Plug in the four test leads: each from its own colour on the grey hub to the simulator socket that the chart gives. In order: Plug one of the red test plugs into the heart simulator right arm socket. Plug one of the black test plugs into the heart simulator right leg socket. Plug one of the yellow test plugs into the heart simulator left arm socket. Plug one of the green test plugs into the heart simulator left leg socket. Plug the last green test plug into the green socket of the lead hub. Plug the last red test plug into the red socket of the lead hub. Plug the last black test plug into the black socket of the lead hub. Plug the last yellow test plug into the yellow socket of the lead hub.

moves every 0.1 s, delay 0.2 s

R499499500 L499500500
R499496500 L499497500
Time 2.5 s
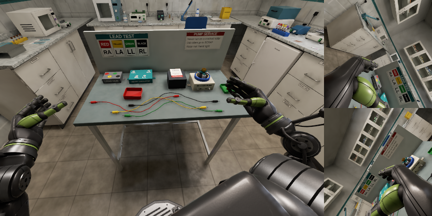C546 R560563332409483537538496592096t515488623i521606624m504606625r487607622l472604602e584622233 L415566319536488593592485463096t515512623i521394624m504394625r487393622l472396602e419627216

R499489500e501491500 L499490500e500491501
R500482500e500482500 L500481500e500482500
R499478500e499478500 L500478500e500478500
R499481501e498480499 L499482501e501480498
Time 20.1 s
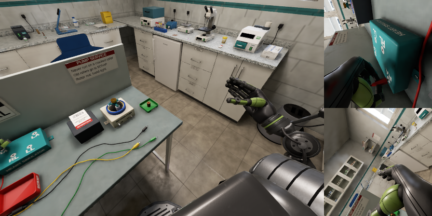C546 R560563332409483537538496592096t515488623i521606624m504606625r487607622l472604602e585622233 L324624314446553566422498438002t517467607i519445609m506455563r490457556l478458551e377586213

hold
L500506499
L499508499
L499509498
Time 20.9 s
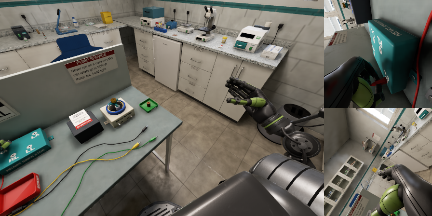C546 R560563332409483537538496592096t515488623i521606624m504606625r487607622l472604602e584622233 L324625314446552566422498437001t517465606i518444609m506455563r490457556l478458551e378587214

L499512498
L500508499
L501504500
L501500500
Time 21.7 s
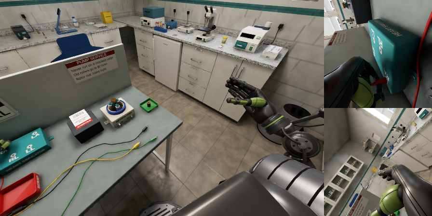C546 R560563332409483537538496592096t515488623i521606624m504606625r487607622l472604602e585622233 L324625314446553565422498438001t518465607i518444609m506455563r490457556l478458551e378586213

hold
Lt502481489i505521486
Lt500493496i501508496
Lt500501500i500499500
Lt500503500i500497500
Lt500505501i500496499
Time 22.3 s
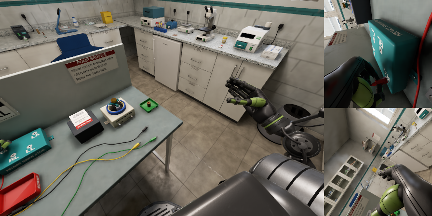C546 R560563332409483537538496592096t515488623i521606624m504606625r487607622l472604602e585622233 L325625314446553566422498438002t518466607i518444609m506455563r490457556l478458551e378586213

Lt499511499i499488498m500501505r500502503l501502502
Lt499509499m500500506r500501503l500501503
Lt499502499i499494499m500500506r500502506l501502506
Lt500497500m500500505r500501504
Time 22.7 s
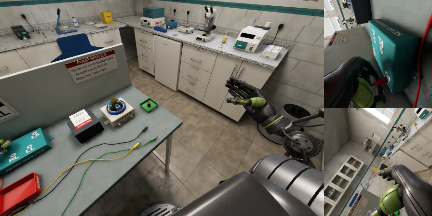C546 R560563332409483537538496592096t515488623i521606624m504606625r487607622l472604602e585622233 L324625314446553566422498438011t518472608i518438608m506455564r490457557l478459552e378586213

Li500501500m500501504l500500503
Lm500501504r500500502l500500502
Lr500500502
L502498500r500500502
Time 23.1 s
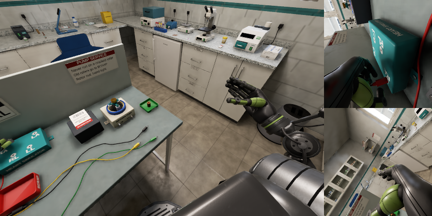C546 R560563332409483537538496592096t515488623i521606624m504606625r487607622l472604602e585622233 L324625314446553565422498438016t517474607i517432607m506456572r490459562l479461557e378586213

L506493497r500500502l501500501e497494490
L511487493500499500500e495490480
L520481493500498499500e495486473
L530477497500497497500
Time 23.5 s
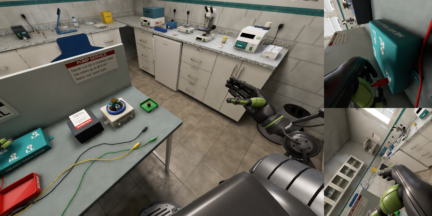C546 R560563332409483537538496592096t515488623i521606624m504606625r487607622l472604602e585622233 L326624313446553565422498438014t517474607i517432608m506456574r490459565l479461559e378585211

L541474505500495495500r500501501
L548474512500494494500
L547477517501494494500e494477497
L542482519501494493500
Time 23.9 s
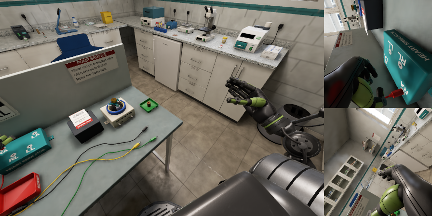C546 R560563332409483537538496592096t515488623i521606624m504606625r487607622l472604602e585622233 L335617312445555563425500434014t517474607i517432608m506456574r490459565l479461559e375578201

L540484519500494493500
L542485521499493493500
L545485523500492492500
L548486524500490491500
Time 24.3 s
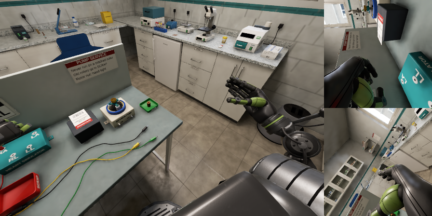C546 R560563332409483537539496592096t515488623i521606624m504606625r487607622l472604602e585622233 L356607319445560557432507427014t517474607i517432608m506456574r490460566l479461559e373570201

L553487525500488490500
L556488524500486488500
L557491521500485486500
L556494517500484485500
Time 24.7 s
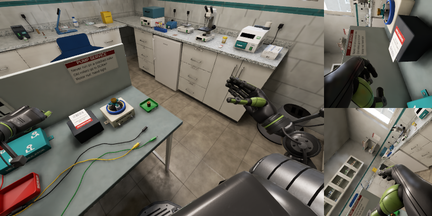C546 R560563332409483537539496592096t515488623i521606624m504606625r487607622l472604602e585622233 L377602330445568549445515418014t517474607i517432608m506456574r490460566l479461559e375577213

L555498513500483485500
L554500510499482484500
L552503507499481484500
L550505504499481484500
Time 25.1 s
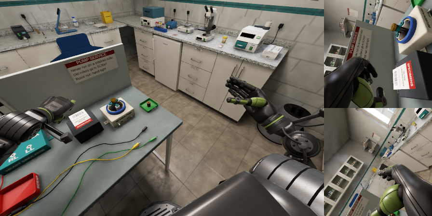C546 R560563332409483537539496592096t515488623i521606624m504606625r487607622l472604602e585622233 L401600337451579537470524408014t517474607i517432608m506456574r490460566l479461559e383588233

L548508502499481483500
L546510500500481483500e536514530
L545512498500480483500e534510526
L544513498499480483500e537511523
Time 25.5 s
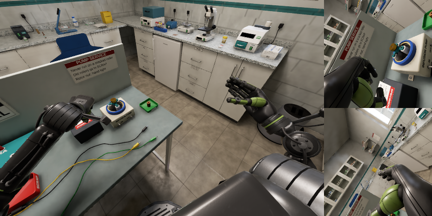C546 R560563332409483537539496592096t515488623i521606624m504606625r487607622l472604602e585622233 L424602339464590524504527404014t517474607i517432608m506456574r490460566l479461559e397597251

L544514498499481482500e541514519
L544517498499481482500
L543520498500481483500
L541522497500482484500
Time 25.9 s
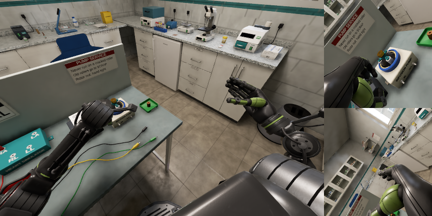C546 R560563332409483537539496592096t515488623i521606624m504606625r487607622l472604602e584622233 L442608338480597516534522409014t517474607i517432608m506456574r490460566l479461559e414602261

L539525497500483484500e533511503
L532524498500485486500e520504504
L522520498500489490500e510500503
L513513498500493494500e505499502
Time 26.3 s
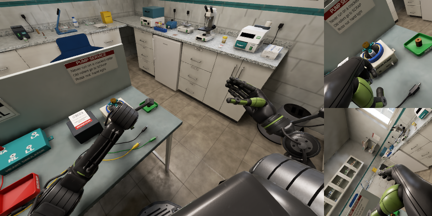C546 R559563332409483537539496592096t515488623i521606624m504606625r487607622l472604602e584622232 L463619338504599513565507424014t517474607i517432608m506456574r490460566l479461559e431609263

L505506499e502499501
hold
hold
hold
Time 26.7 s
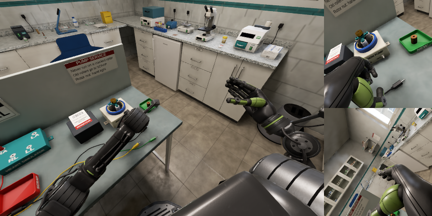C546 R559563332409483537539496592096t515488623i521606624m504606625r487607622l472604602e584622232 L471625337512598514574500433014t517474607i517432608m506456574r490460566l479461559e433609264

hold
hold
L498499499
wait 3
L503507501500496500500e502498503
L507516503500493500500e504495506
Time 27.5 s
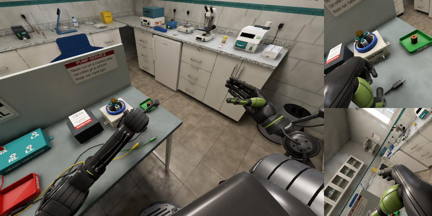C546 R559563332409483537538496592096t515488623i521606624m504606625r487607622l472604602e584622232 L470625337512598514574500432014t517474607i517432608m506456574r490460566l479461559e433609264

L510522505500491499500e505493508
L510524506500490499500e507492509
L508524505500491500500e507493509
L507521503500494500500e506494507
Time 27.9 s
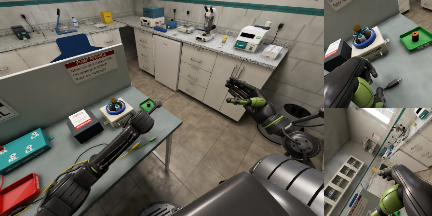C546 R559563332409483537539496592096t515488623i521606624m504606625r487607622l472604602e584622232 L473631339512598515579500439014t517474607i517432608m506456574r490460566l479461559e434608266

L505516502500497500500e504496504
L502511501500498500500e501496503
hold
L499504499
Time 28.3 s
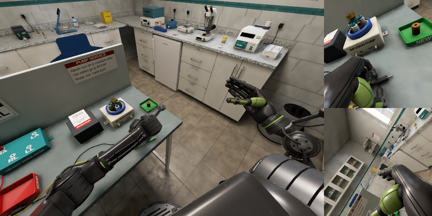C546 R559563332409483537539496592096t515488623i521606624m504606625r487607622l472604602e584622232 L476641341510598516585500447014t517474607i517432608m506456574r490460566l479461559e437605269

Lt500496501i500504501
hold
Li500504501
Li501505500
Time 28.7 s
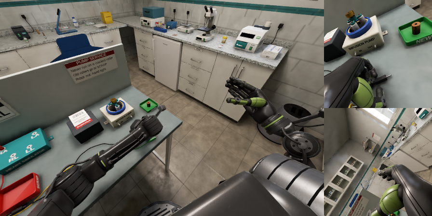C546 R559563332409483537538496592096t515488623i521606624m504606625r487607622l472604602e584622233 L477641342510598516585500448013t517473606i517433607m506456574r490460566l479461559e436604270

hold
Lt500502500i500505500
Lt500503501i500504501
Li500504501
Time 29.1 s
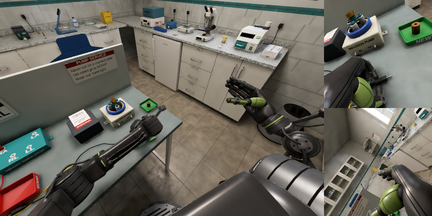C546 R559563332409483537539496592096t515488623i521606624m504606625r487607622l472604602e584622233 L477641342510598516585500448007t517470606i518439607m506456574r490460566l479461559e436604270

Li500504501
Li500505501
Lt500500501i500501500
Lt501495499i501503498m500500499r500499498l500500499
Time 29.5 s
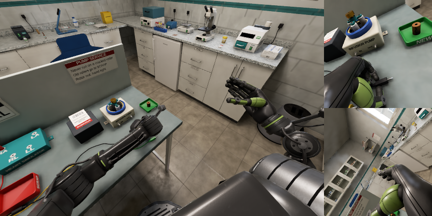C546 R559563332409483537538496592096t515488623i521606624m504606625r487607622l472604602e584622233 L476641342510598517586500448007t517472606i519443608m506456574r490460566l479461559e437604270

Lt501490497i501506496m500500497r500500497l500500497
Lt501489496i502509494r500500497
Lm500500497r500500497l501500497
Lt500491496i502512495m500500497r500500497
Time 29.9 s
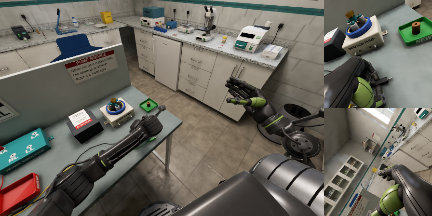C546 R559563332409483537538496592096t515488623i521606624m504606625r487607622l472604602e584622233 L477641342510598516585500448003t518468605i519444607m506456573r490460565l479461558e436604270

Lm500500497r500500497l501499498
Li501512495m500500497r500500497l500500498
hold
L497498499500501500500t500493496i500511495m500500497r500499497l500500498
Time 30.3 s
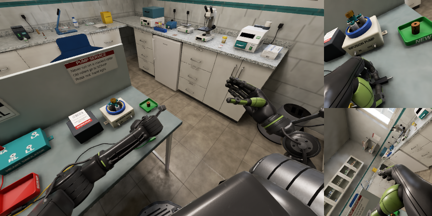C546 R559563332409483537538496592096t515488623i521606624m504606625r487607622l472604602e584622233 L477641341510598516585500448001t518466606i520444607m506456569r490460561l479460555e436604270

L496488499500502501500i500510495m500500497l500499498e492490506
L493477497500504502500t500494496m500500497e483480511
L488469494501506504500t500497497i501507496m500499497r499499499l500499499e475473512
L482464491502510507500t500499498i501505498l500499499e468467511
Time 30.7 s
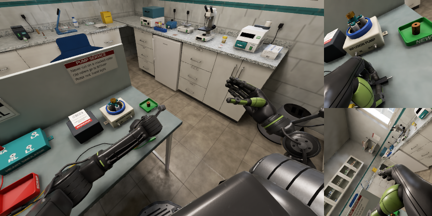C546 R559563332409483537538496592096t515488623i521606624m504606625r487607622l472604602e584622233 L476641341510598516585500447002t518467607i518444608m507456566r490460558l479460553e435603270

L477460488502513509500r500498499e464468505
L471460485502516511500m500500501e462472498
L466464483502518513500t500497498i501506497m500500501e457475490
L461471481503519514500t500496497i501507496e453477482
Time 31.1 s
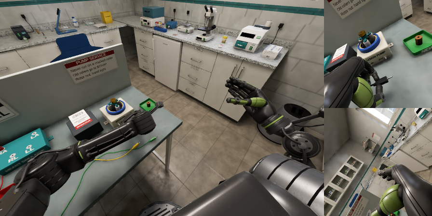C546 R559563332409483537538496592096t515488623i521606624m504606625r487607622l472604602e584622232 L470627338503598518578509438003t518467607i519444608m507455563r490459557l478459551e421590274

L458478479503520514500t500497497i501506497m500500499e449478473
L456484477503520514500t499498498i501505498e449479465
L455489477503520514500t499499498m500500501l500500501e451482456
L453493477503520514500r499500501e453487445
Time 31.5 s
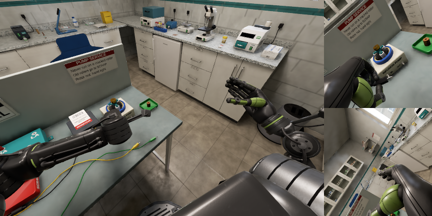C546 R559563332409483537538496592096t515488623i521606624m504606625r487607622l472604602e584622232 L452612330488596524551527418003t518467607i519444608m507455563r490457556l478459551e401580266

L452496477503520514500t500498498
L452498477503519514500t500497498
L451499477503519514500t500496497i501506497m500500499r500500499
L451500478503520514500t500495497i501507497l501500499
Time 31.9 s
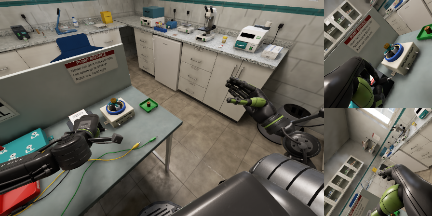C546 R560563332409483537538496592096t515488623i521606624m504606625r487607622l472604602e585622233 L432609320476591533517538409003t518468607i519444608m507455564r490457557l478459552e381573243

L450500479503520513500t500495496i501508496
L451500481503520513500t500494496i502509495
L450500484503520514500
L455500487503518513500i502508496
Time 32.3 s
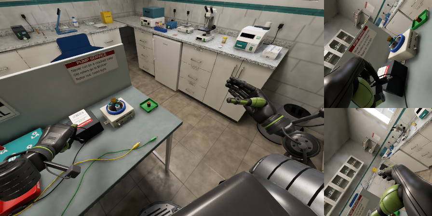C546 R560563332409483537538496592096t515488623i521606624m504606625r487607622l472604602e585622233 L411609312469584545482542411002t518467607i519444608m507455563r490457556l478459551e372565211

L463500491503515510500t500495496
L470500494502513508500
L473500495501511507500
L478498497502509506500t500496497i500507496
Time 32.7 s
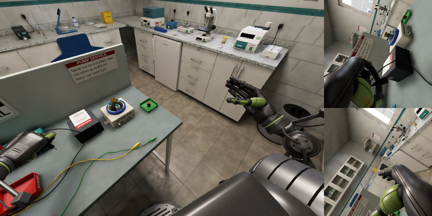C546 R560563332409483537538496592096t515488623i521606624m504606625r487607622l472604602e585622233 L391608306467575557452539422002t518467606i520444608m507455563r490457556l478459551e373559191

L482498499502507505500t500499498i499505498r500499499
L484499499501506505500t500500498i500504498r500499500
L485499498500506505500i501505498m500500501r500500501l500500501e500487503
L485500498500506504500
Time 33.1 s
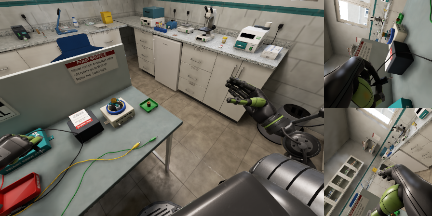C546 R560563332409483537538496592096t515488623i521606624m504606625r487607622l472604602e585622233 L381608305470571564438536430002t518467606i519444608m507455563r490457556l478459551e374554189

L485500498500506504500r500501501
L479499499501508506500
L465500499502514510500e497501510
L454502499503519514500e496504516
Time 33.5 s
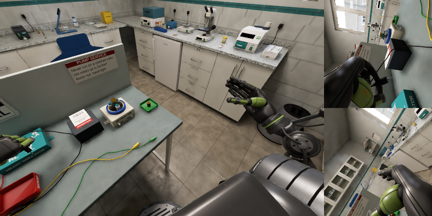C546 R560563332409483537538496592096t515488623i521606624m504606625r487607622l472604602e585622233 L375608304471568567430532437003t518468606i519444608m507455564r490457557l478459552e374549190

L451504500503520515500t500497499m500500501e494506528
L455505504503520514500t500498499e494508537
Re500499500 L461507509503520514500e496513546
L470510512503518513500t500497498e500515551
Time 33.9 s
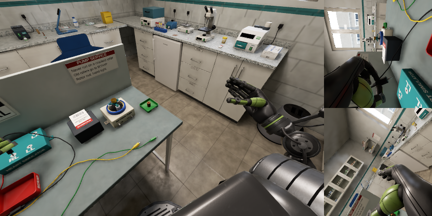C546 R560563332409483537538496592096t515488623i521606624m504606625r487607622l472604602e585622233 L357609304477560576411519458003t518468606i519444608m507455564r490458557l478459552e372551197

L482510513502514511500t500497497i501506497m500500499e502513545
L491507511501509508500t500496497i501507497r500499499e503511532
L497503505i501506497m500500498l500500499
Lt500499498i501505498m500500499
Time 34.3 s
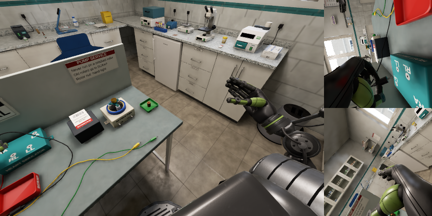C546 R560563332409483537538496592096t515488623i521606624m504606625r487607622l472604602e585622233 L345612307488554583402505482003t518468607i519444608m507455565r490458557l478459552e372556217

Ll501500500
L500498499m500500501r500500501l501500501
Lr500501501
hold
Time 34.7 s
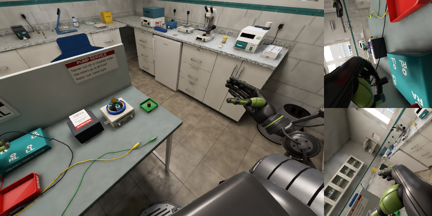C546 R560563332409483537538496592096t515488623i521606624m504606625r487607622l472604602e585622233 L343614310490553584401500487003t518468606i519444608m507455563r490457556l478459551e372558221

hold
hold
L503499500
hold
hold
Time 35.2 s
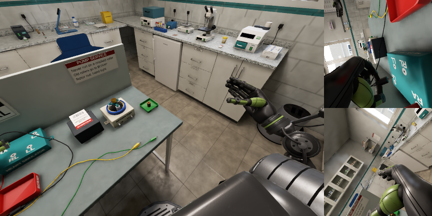C546 R560563332409483537538496592096t515488623i521606624m504606625r487607622l472604602e585622233 L343614310489553584401500487003t518468606i519444608m507455564r490458558l479459552e372558221

L501504502501500496500
L502509503501500493500
L502510503
L501506502
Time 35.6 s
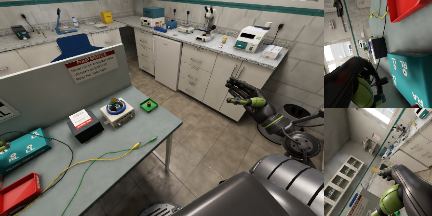C546 R560563332409483537538496592096t515488623i521606624m504606625r487607622l472604602e585622233 L343614310490553584401501487003t518468606i519444608m507455564r490458558l479459552e372559222

L502503501
L502500500
hold
hold
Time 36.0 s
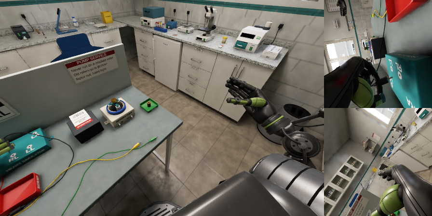C546 R560563332409483537538496592096t515488623i521606624m504606625r487607622l472604602e585622233 L344618311493553584401507487003t518468606i519444608m507455564r490458558l479459552e373563225

L500504500500500498500
L499509499500500497500
L500510500501500498500
L500507500
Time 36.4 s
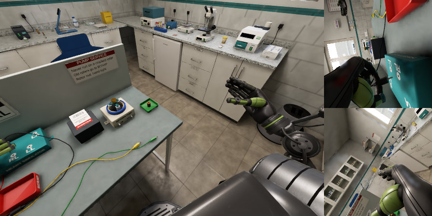C546 R560563332409483537538496592096t515488623i521606624m504606625r487607622l472604602e585622233 L344620311494554584401508487003t518468606i519444608m507455564r490458558l479459552e373564226

L501503499500500500500
L501500498
L501499495
L501498492
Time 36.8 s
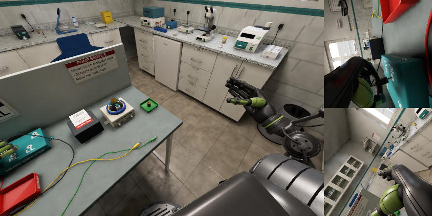C546 R560563332409483537538496592096t515488623i521606624m504606625r487607622l472604602e585622233 L344623311495553585401510488003t518468606i519444608m507455564r490458558l479459552e375567228

L501497490
L502498491
L501500494
L501501498
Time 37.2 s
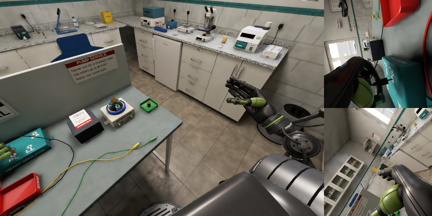C546 R560563332409483537538496592096t515488623i521606624m504606625r487607622l472604602e585622233 L344622307494553585401510487003t517468606i519444608m507455564r490458558l479459552e374566225

L501501499m500500501
Lt501497498i500506497
Lt501496498m500500499r500499499l500500499
Lt501495497i501507496
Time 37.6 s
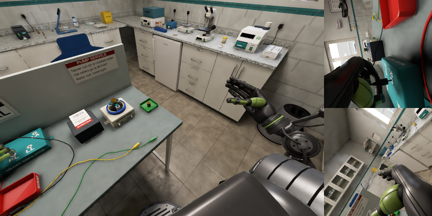C546 R560563332409483537538496592096t515488623i521606624m504606625r487607622l472604602e585622233 L344623307494553585401510487003t517468606i519444608m507455565r490458558l479459552e373566223

L501500500i502508496
Lt502491494i502511493
L501501500t502489493i503514491
L501502500t502488493
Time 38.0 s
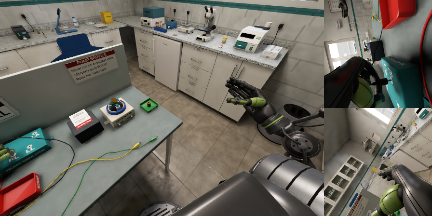C546 R560563332409483537538496592096t515488623i521606624m504606625r487607622l472604602e585622233 L344623307494553585401510487002t517467607i519444608m507455563r490457557l478459551e373566224

L500503500m500500499r499500499
L501504501
L501505500
hold
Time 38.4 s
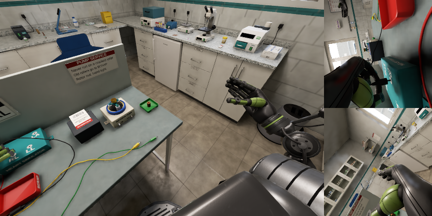C546 R560563332409483537538496592096t515488623i521606624m504606625r487607622l472604602e585622233 L343624307494553585401509487002t517467607i519444608m507455563r490457556l478459551e373566224

hold
Lt504486491i504516490
L501503500t505478485i506523483m500500501
Lt505477483i506524481
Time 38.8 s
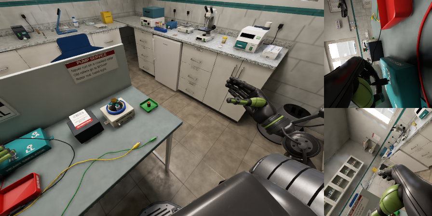C546 R560563332409483537538496592096t515488623i521606624m504606625r487607622l472604602e585622233 L343624307494553585401509487002t516467607i519444608m507455563r489457556l478459551e373567224

Lt505475482i506526480
L502504500
hold
L501505500
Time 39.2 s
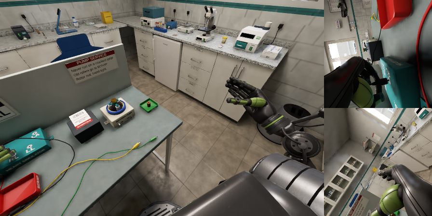C546 R560563332409483537538496592096t515488623i521606624m504606625r487607622l472604602e585622233 L343624307494553585401509487001t517466607i518444608m507455563r489457556l478459551e373567225

L500507500
L500509500
L500511500
L499513499
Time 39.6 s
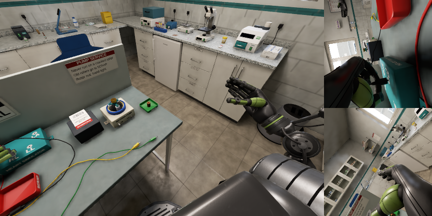C546 R560563332409483537538496592096t515488623i521606624m504606625r487607622l472604602e585622233 L343625307494552585401510487001t516465606i518444609m507455563r489457556l478459551e373568226

L499511500
L499511499
hold
L500507500
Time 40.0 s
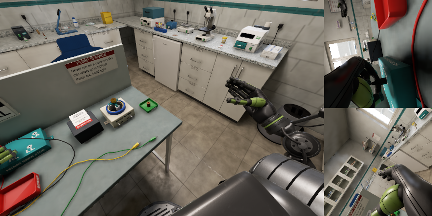C546 R560563332409483537538496592096t515488623i521606624m504606625r487607622l472604602e584622233 L342626307494552585401510487000t516465606i518443609m507455563r489457556l478459551e374570228

L502503500
L502499500
L503496500
L503496500
